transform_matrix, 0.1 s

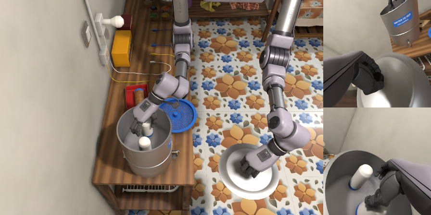R 481 -331 998, 14 -14 -98, 70 -68 20, 61, tips 20 6 124, 24 82 125, 5 82 125, -12 43 56, -28 40 51. L 600 98 976, 0 0 -100, -46 89 0, 25, tips 15 -27 124, 22 -66 126, 5 -67 125, -12 -59 122, -31 -60 109. Base. Camera 1018 -168 1923, -57 -9 -81, -10 99 -4
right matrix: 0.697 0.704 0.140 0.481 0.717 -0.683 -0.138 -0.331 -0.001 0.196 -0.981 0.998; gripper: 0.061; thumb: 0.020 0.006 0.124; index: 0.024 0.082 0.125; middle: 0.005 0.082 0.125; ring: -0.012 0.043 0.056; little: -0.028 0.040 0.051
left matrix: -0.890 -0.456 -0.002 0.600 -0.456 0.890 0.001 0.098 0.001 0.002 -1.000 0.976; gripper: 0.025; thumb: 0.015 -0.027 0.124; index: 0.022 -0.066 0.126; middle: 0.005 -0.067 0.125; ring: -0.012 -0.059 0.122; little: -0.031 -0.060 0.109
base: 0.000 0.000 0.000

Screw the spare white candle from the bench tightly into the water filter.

right matrix: 0.693 0.707 0.136 0.473 0.720 -0.680 -0.134 -0.318 -0.002 0.191 -0.982 0.997; gripper: 0.054; thumb: 0.017 0.013 0.124; index: 0.023 0.082 0.125; ring: -0.012 0.042 0.058; little: -0.028 0.039 0.053
left matrix: -0.890 -0.456 -0.001 0.600 -0.456 0.890 0.001 0.099 0.001 0.002 -1.000 0.977; gripper: 0.010; thumb: 0.018 -0.053 0.115; index: 0.022 -0.052 0.122; middle: 0.004 -0.053 0.119
